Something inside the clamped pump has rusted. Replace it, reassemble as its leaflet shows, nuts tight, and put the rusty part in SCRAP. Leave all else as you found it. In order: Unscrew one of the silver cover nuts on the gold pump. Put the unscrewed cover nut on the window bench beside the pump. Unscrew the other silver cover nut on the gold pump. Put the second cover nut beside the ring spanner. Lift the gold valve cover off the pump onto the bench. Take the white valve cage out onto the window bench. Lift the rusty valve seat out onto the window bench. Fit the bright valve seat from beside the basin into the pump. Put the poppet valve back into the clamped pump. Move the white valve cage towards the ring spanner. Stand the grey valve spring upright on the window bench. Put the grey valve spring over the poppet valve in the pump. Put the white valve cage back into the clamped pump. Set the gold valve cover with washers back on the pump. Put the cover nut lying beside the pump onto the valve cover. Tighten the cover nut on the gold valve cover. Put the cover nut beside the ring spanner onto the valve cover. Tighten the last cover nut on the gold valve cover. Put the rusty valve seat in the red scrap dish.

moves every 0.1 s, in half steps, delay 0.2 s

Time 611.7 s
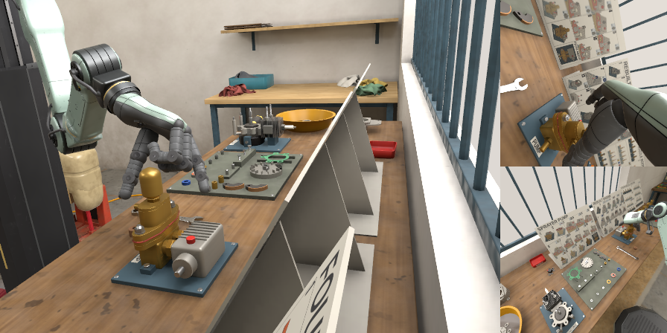C518 R464562406500583444600496493082t519487648i520625648m508553590r487548580e388556496

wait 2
R500500500503496501500t500505501i500494502
R501500502503492501500t500508501i500490502
R501502502505488502500t500511501i500488501
R501502502510484502500t500511500i500489500
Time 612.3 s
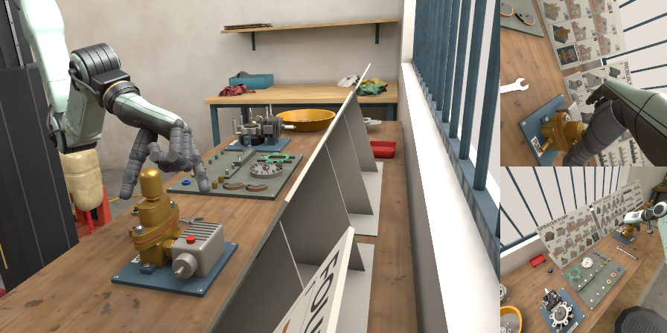C518 R464562407501584445600496496074t520492649i520619650m508553590r487548580e389555495

R501502502510482502500t500511500i500490500
R501502502510482502500t500510500i500490498
R502502504510482502500t500509498i500489492
R501502502510482502500t500510492i501490487
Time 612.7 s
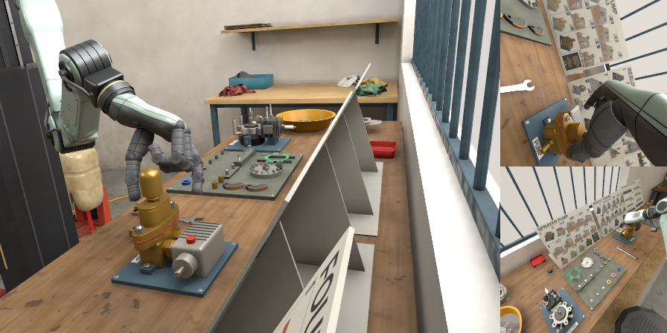C518 R465563407506587451600498509053t520506649i520604650m508553590r487548580e390554490

R501504502510482502500t501511484i502491484
R501502502512480502500t502510483i502492489
R501504502512480502500t502507488i502491494
R501504502510482502500t501508495i501491499
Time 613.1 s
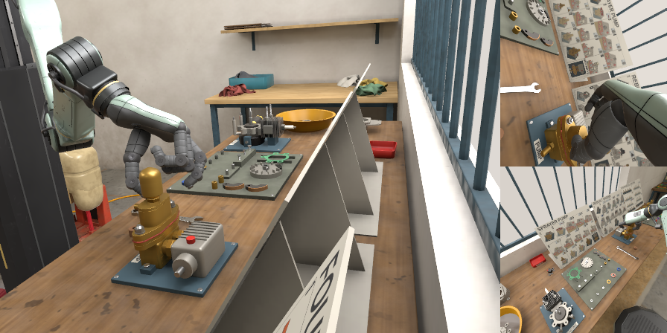C518 R465564408512591459597498524031t521521634i522589632m508553590r487548580e391551485

R502504504510484502500t500509498
R501504502508486503500t500508500i500495500
R500510500505490502500t500505500i500495500
R500512500t500506500
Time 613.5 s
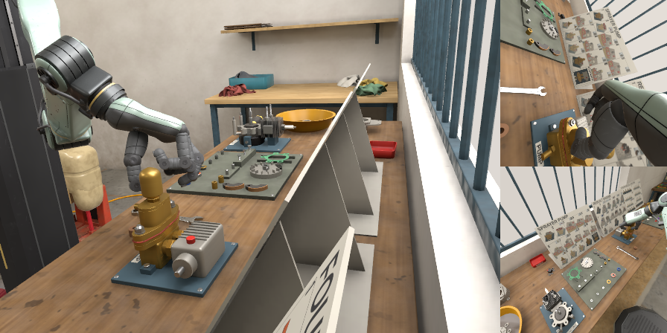C518 R465565409515593467593498536016t522531629i523580631m508553590r487548580e392548480

R500514500502498499500t500498499i500497499m500500499r500500499
R501518502t500500499i501495498m500500496r500500497
R502520499t500502498i501494497r500500496
R502518499i501495498m500500496r500500496
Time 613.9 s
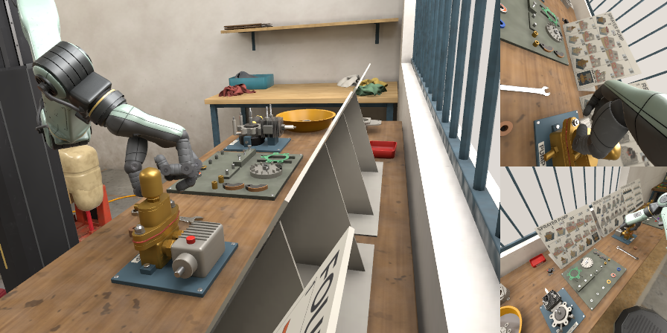C518 R465568409515594469592497538012t522533628i524575630m508553588r487548579e392548479

R500514500t500504499m500500496r500500496
R498512501t499500502i499505502m500500503r500500504
R500508500m500500503
hold
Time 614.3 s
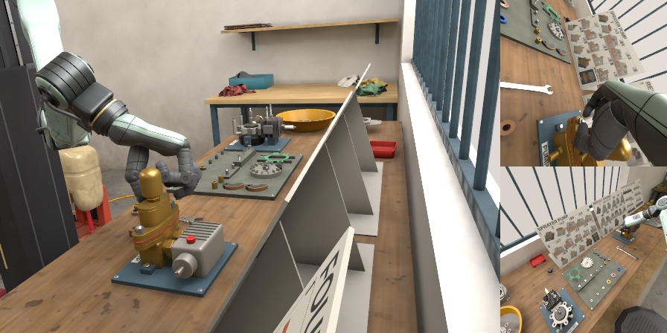C518 R465572409516594469592497538006t523537627i524572629m508553584r487548575e391549480

Rt500499502m500500503
hold
Rt499501500i500498500
Rt499505499i500495500
Ri501495500
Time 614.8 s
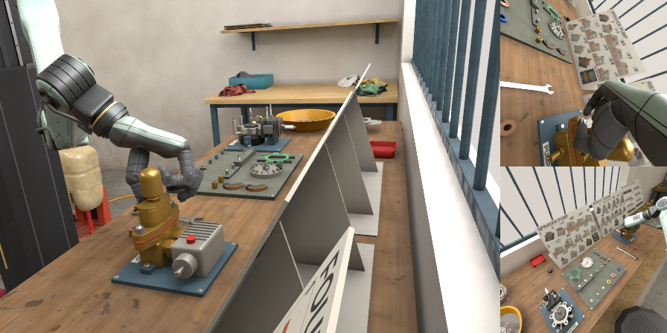C518 R465572409515594469592497538009t523536629i523576630m508552589r487548580e391549481

R500500500i501495500
Ri501495500
Ri500495500
Rt500497500i500495500
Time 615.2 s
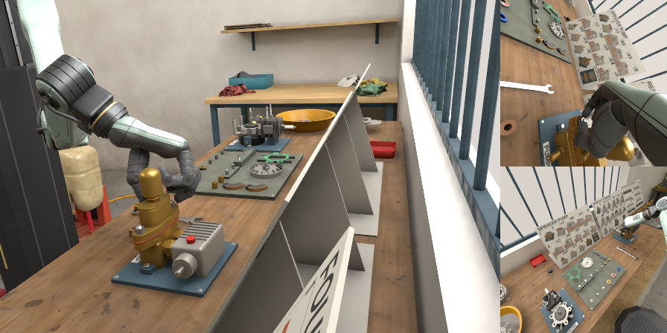C518 R465572409516594469592497538001t522541629i525570631m508552589r487548580e391549481

Rt500502498i500497498
Rm500500498r500500498
Rt500505499i501496498m500500497r500501497
Rt500505499m500500496r500500497
Rt500505499i501495498m500500496r500500497
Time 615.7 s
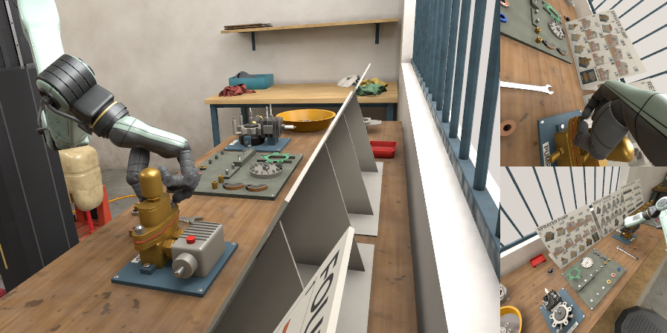C518 R466572409515594469592497538001t523540628i525568630m508553588r487548579e391549481

Rt500506498i501494497m500500496r500500497
Rt500507497i501493496m500500496r500500497
Ri501492496m500500497r500501497
hold
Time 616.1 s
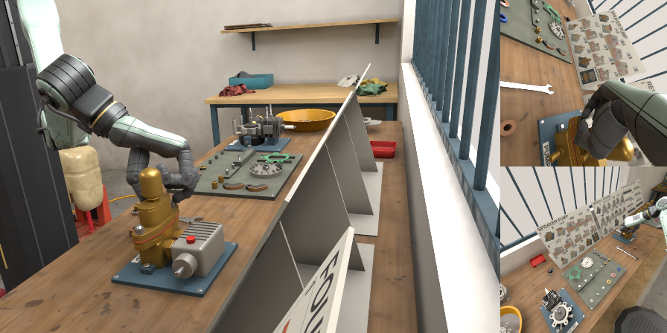C518 R465572409516594469592497538000t523541628i525568631m508553583r487549575e391549481

Rt501509496i502491495m500501498r500501497
hold
Rt501510496i502490495m500501497r499501497
hold
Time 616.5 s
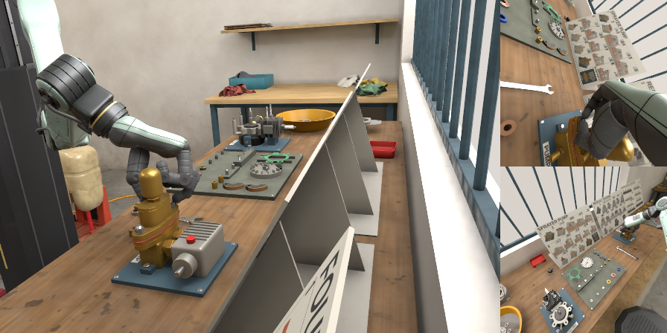C518 R465572409516594469592497538000t523541628i525568631m508554580r487550571e391549481

Rt501511495i502489494m500500498
Ri502488493
R500504500t501512494m500499501r500500501
Ri502487493
Rt501513494i503487492m500500502
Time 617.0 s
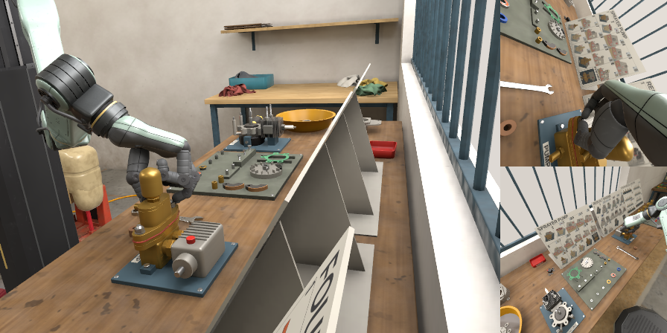C518 R465572409516594469592497538000t523541629i524568631m508554577r486551569e391549481

Ri503486492r500500501
Rt501514493m500500501
R500504500501502502500t501515493i501485491
R501504502498514501500
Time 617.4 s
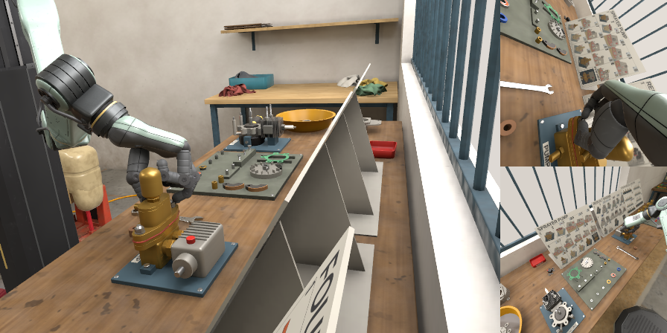C518 R465572409516594469592497538000t523541629i526567631m508553579r486551570e391549481

R501504502495528498500t502516492i500485490
R501506502493534499500
R502504499493534499500t504517491i498484490m500500499
R503504497494534501500
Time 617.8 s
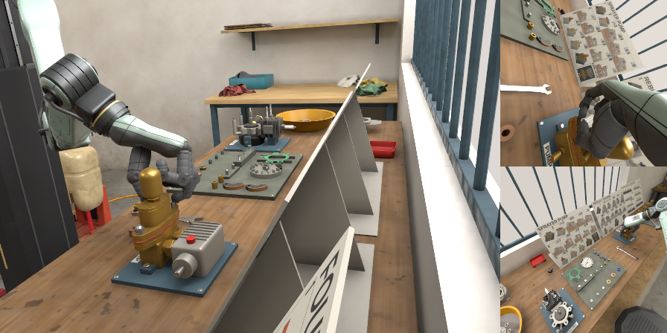C518 R465572410511593465597497525000t521542629i526567631m508553579r486551570e390552486

R501504497494534501500t505519490i504482489r500500499
R499506498494534501500
R499506498494534501500
R501504497494536501500t505521489i504481488m500500499r500500499
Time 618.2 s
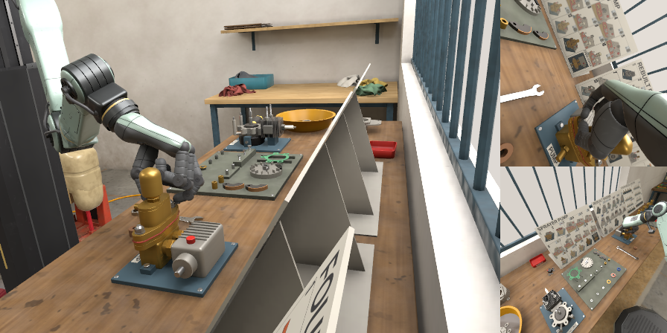C518 R465572409501591459600498499000t522541629i525567631m508553579r486551570e389555493

R501504497494536501500
R501504497492534501500t505522488i505480487m500501499r500501499
R501506497491534504500
R501506497491534504500t505523487i505480486m500500499
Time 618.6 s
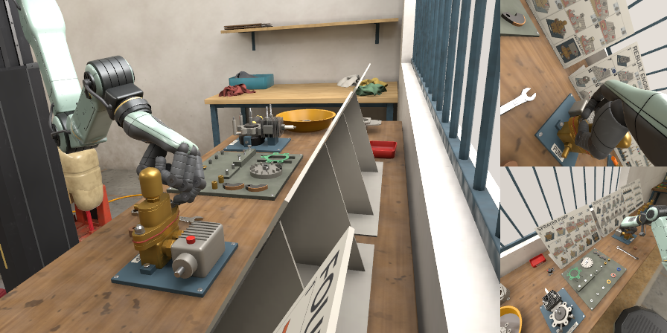C518 R465572409489589457596498473000t522541629i525567632m508553578r486551569e390556498

R498504496493534503500
R498504496493534503500
R499504498492534506500
R499504498492534506500
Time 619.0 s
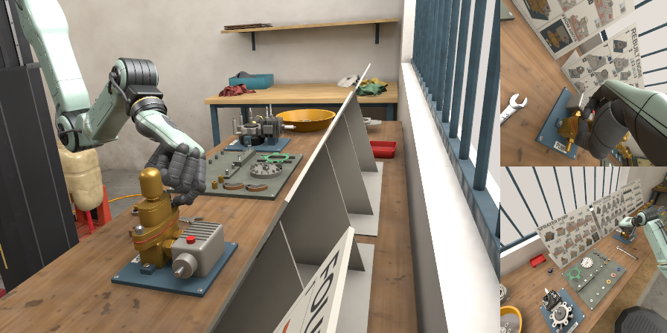C518 R464572409476586456586498449000t522541629i524567632m508554577r486552568e394555500

R499504498493532505500
R499504498495520504500
hold
R497504499500502500500
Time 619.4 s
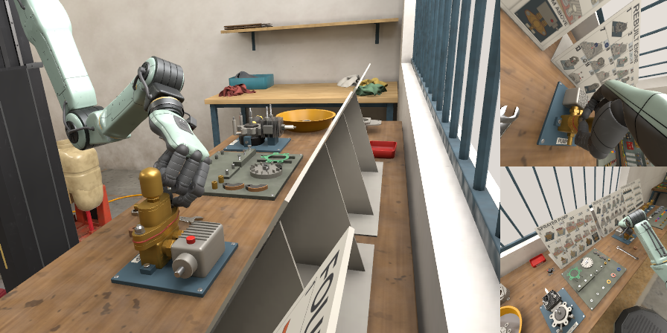C518 R464572409462583459571498430000t522541629i524567632m508554577r486552568e399554500

hold
hold
R500500500
hold
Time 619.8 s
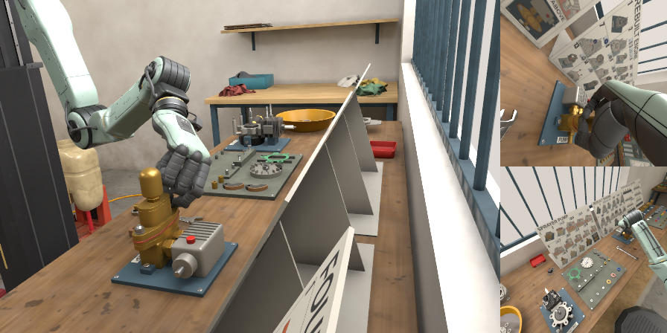C518 R464572409461583460570498429000t522541629i524567632m508554577r486552568e399554500

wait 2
Rt504520489i504482488m500501499r500500499
Rt502509496i502492496m500500499
Rt500499500i500500501m500499500r500500501
Ri500501500m500499501r500500501
Rt500499500
Rt500498500i500502500
Rt500497500i499503500
Rt500494500i499508500m500500502r500499502
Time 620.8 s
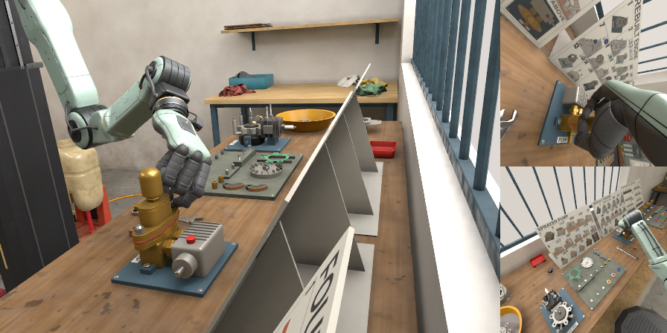C518 R464572409461583460570498429002t522540629i525568632m508553577r486552569e399554500

Rt500497500i498509499m500500507r500498505
Rt500499500i499506499m500499508r500499506
Rt500502500i500501500m500500508r500499506
Ri500498500m500500506r501499506
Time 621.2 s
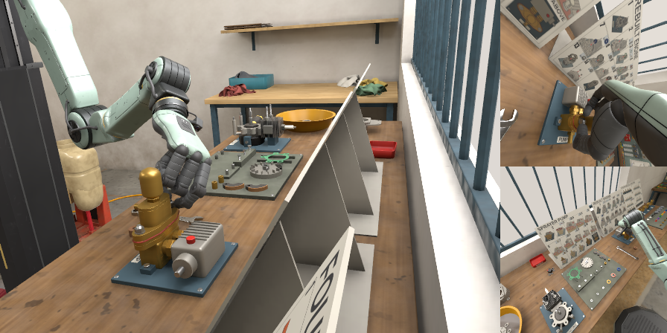C518 R464572409461583460570498429010t522536629i523577631m508552583r486550573e399554500

hold
R499500498501488497500
R497500499505474496500m500500501
R496500500507468495500
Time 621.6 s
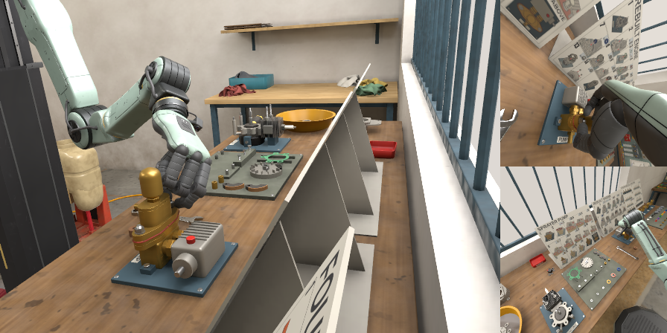C518 R464572409463583458573498432008t522537629i523576631m508552589r487549579e398554500

R496500500507466495500
R497500499508466494500
R500500500508466494500
R500500500507466497500
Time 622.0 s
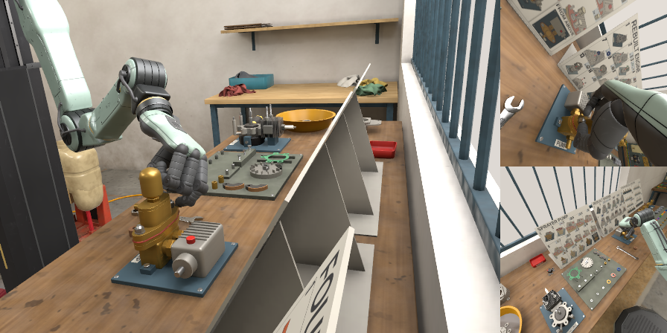C518 R464572409477587455588498452007t522538629i523576631m508552589r487549579e392556500

R497502499507466497500
R497500499507466497500
R500500500508466499500
R500500500508466499500
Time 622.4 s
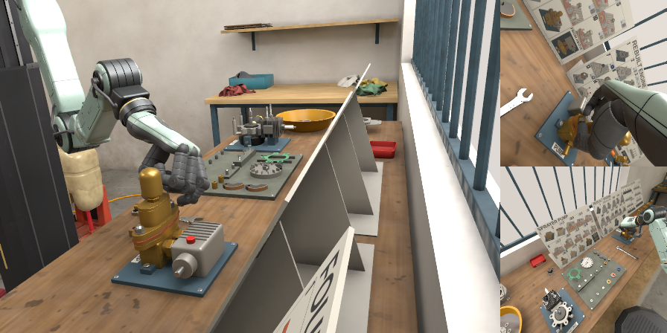C518 R465572409491589456597498477007t522538629i523576631m508552589r487549579e390556497

R499500498506466499500
R499500498506466499500
R498500501506468499500
R498498501506468499500
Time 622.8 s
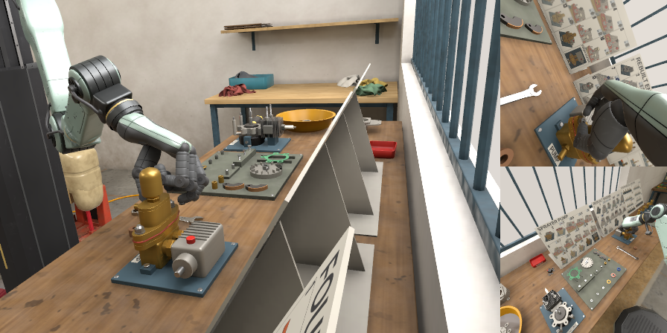C518 R465572409503591459600498503007t522538629i523576631m508552589r487549579e389554491

R499500498507466501500
R499500498507466501500
R500500500507468501500
R500500500505478502500
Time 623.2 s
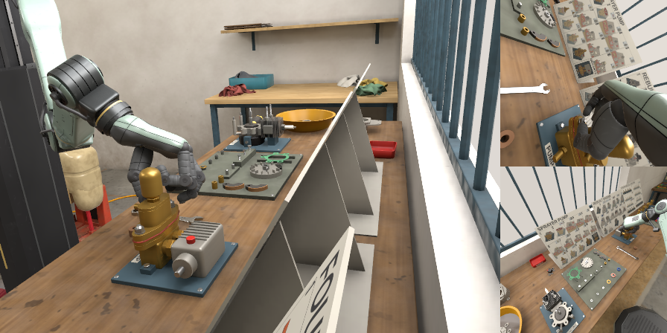C518 R465572409513593465596498529007t522538629i523576631m508552589r487549579e390551484

hold
hold
hold
hold
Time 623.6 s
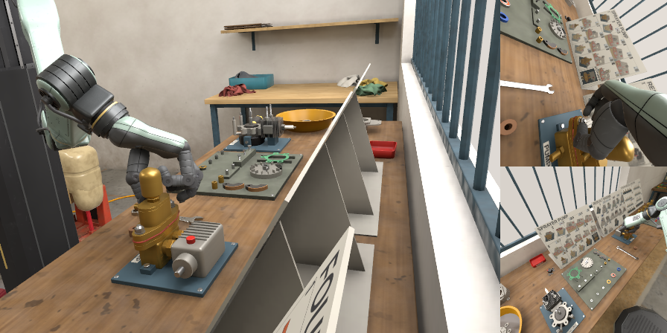C518 R465572409515594469592498538007t523538629i523576631m508552589r487549579e391549481

Rt500501500i501497500
Rt500504500i501495500
Ri501495500
Ri500495500
Rt499499500i500495500
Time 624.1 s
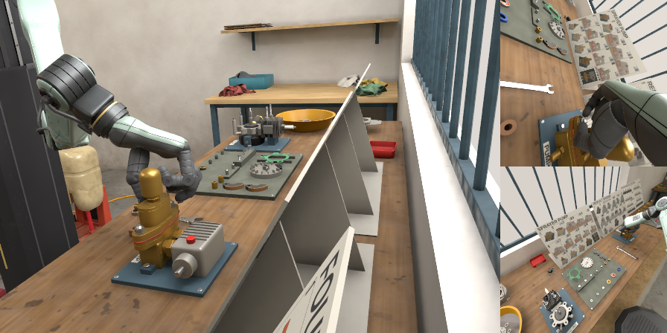C518 R465572409515594469592498538002t523540629i524571631m508552589r487549579e391549481

Rt499498500i500495500
Rt500503498i501497498m500500499
Rm500500498r500500498
R499500498t500505498i501496498m500500497
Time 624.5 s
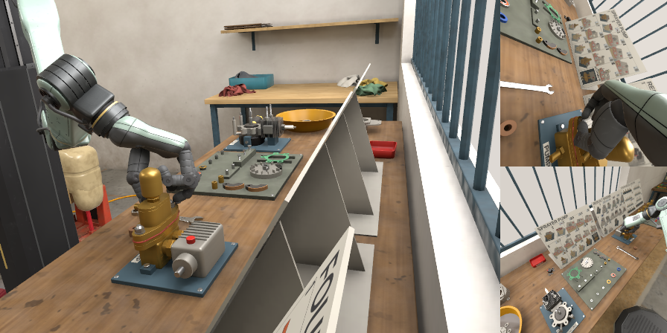C518 R466572409515594469592498538001t522540629i524567631m508552589r487549579e392549481

Rr500500498
Rt500505498m500500497r500500498
Rt500506498i500495498r500500497
Rm500500497
Rt500507497i501494497m500500497r500501497
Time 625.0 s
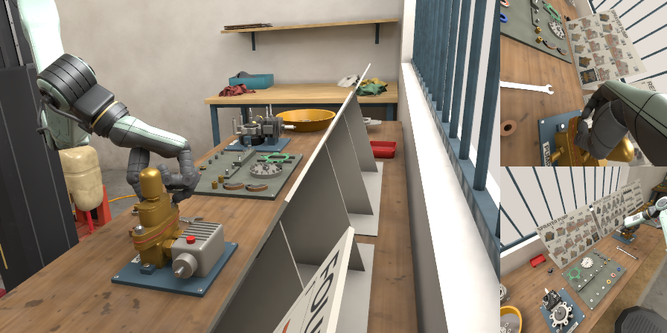C518 R465572409515594469592498538000t523540629i525567631m508552585r487549576e392549481

hold
Rt501508496i502493496
Rt501509496
Ri501492496
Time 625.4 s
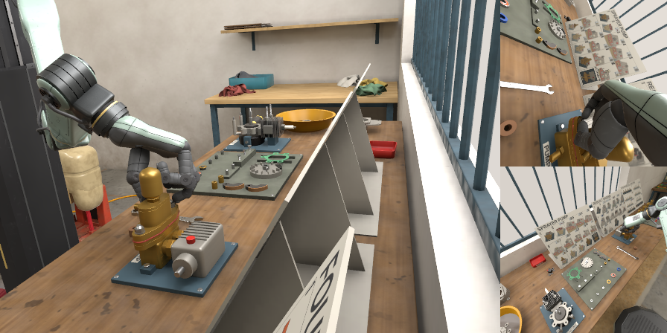C518 R465572409515594469593498538000t522541629i525567631m508552582r487550573e392549481

Rt501510495
Ri501491496
Rt502511494
Rt502512494i502490495
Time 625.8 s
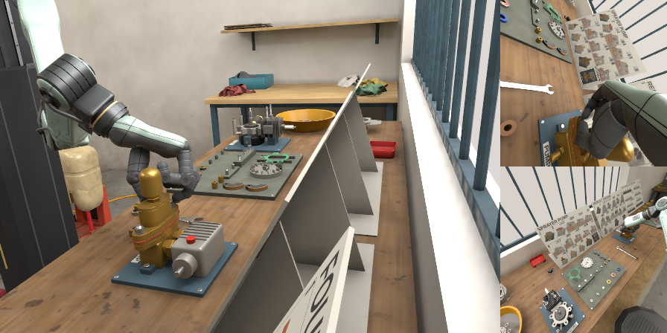C518 R465572409515594469593498538000t522541629i525567630m508552582r487550573e392549481

R500502500
R500504500
Rt502514493i502488494m500500499r500500499
hold
hold
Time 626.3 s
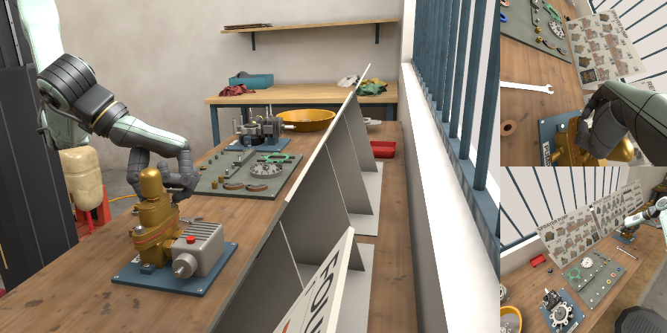C518 R465572409515594468593498538000t522541629i525567630m508552581r487550572e391549481

R500504500500506500500t502515492i503487493m500501499
R500504500497520499500
R500504500495530498500t502517491i502486493m500500499r499500499
R498506501493536499500
R499506503494536501500t503517490i498486492m500500499r500501499
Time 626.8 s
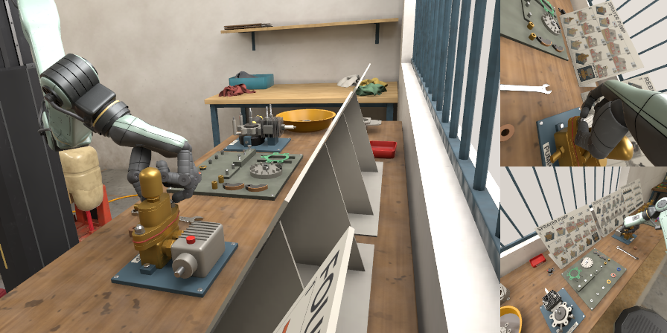C518 R465572409512593465597497525000t522541629i530566630m508553580r487550572e390551485

R501506502494536501500
R500504500494536501500t505518490i499484491m500500499r500501499
R501504497493536499500
R501504497492536501500t505520489i504483489m500500499r500500499
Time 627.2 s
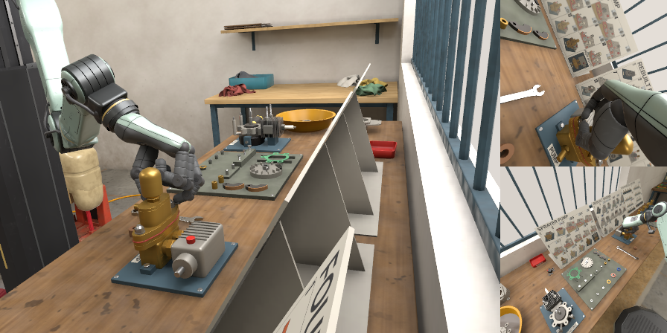C518 R465572409501591459600498498000t521541629i524568632m508553579r487551570e389554492

R501504497492538501500
R501504497494538501500i504482488m500501499r500500499
R501504497492536501500t505521488m500501499
R501504497491536504500t505522487i504481487
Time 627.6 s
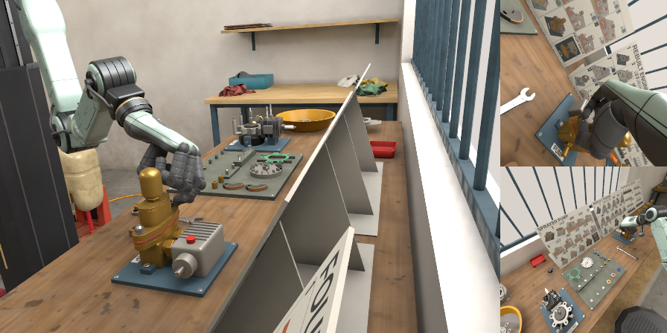C518 R465572409488589456595498470000t522541629i524567631m508553578r486551569e390556497

R501504497491536504500
R502504499493530503500
R500504500496516502500t505523487i504480487m500500499r500501499
hold
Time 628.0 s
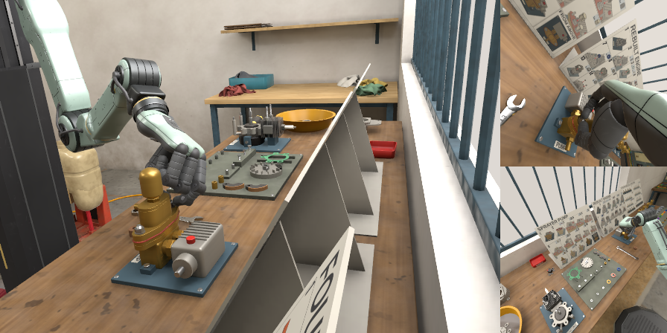C518 R464572409475586456585498447000t522541629i525567631m508554577r486551569e393556500

hold
hold
R499502498t503515493i503487493
Rt500503499i500498499
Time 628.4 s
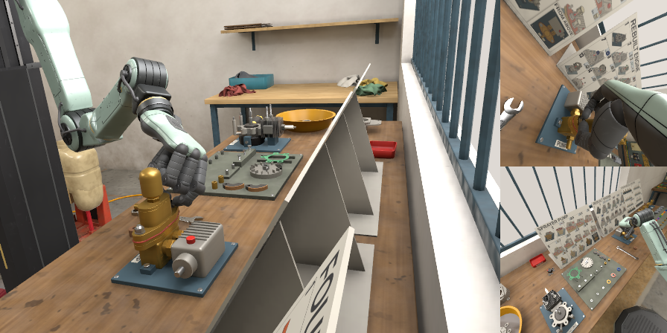C518 R464572409474586456584498445000t522541629i524567631m508554577r486552568e394556500

Rt499499500i499500500
Ri499501500
Rt500498500i499502500
hold
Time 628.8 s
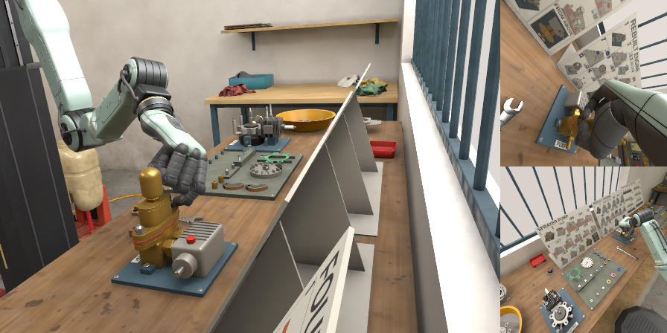C518 R464572409474586456584498445001t521540629i525568631m508554577r486552568e394556500

Rt501495500i499505500
R500500500t501495500i499509500m500499505r500498505
Rt501497500i499510500m500500507r500497508
Rt500501500i499504499m500500507r500497508
Ri500499500m500500507r500499506
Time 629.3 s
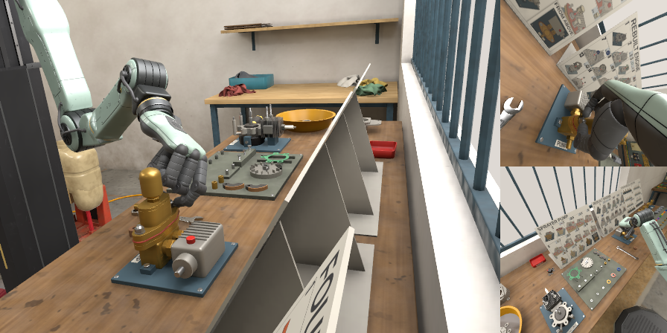C518 R464572409474586456584498445010t522535629i524575631m508553579r486550571e393556500

Rm500499506
R500500500500498500500t500501500i500499500r500500503
R500500500504486498500t500501499i500498499r500500501
R498500501507472497500t501504498i501495498m500500499r500500499
